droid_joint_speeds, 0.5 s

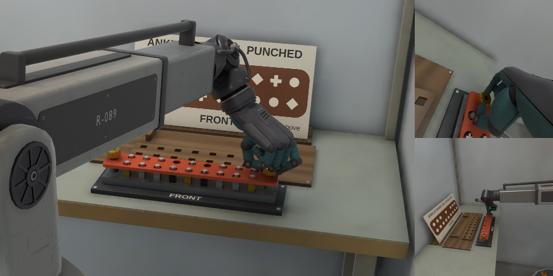R joints -11 81 183 -36 -86 100, 719 17 46, 1 1 -100, 9 -100 -1, 4, tips 17 30 104, 18 65 105, 7 32 70, -8 29 64, -17 31 56. Torso joints 696. Base. Camera -280 -465 604, 78 48 -41, 53 -84 3

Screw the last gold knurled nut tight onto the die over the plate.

[0.09, 0.03, 0.160, 0.48, -0.79, 1.32, 1.00, 0.000, 0.000, 0.000, 0.000, 0.000, 0.000, 0.000, 0.000, 0.000, 0.000, 0.000, 0.000, 0.000, 0.000, 0.000, 0.000, 0.000, 0.000, 0.000]
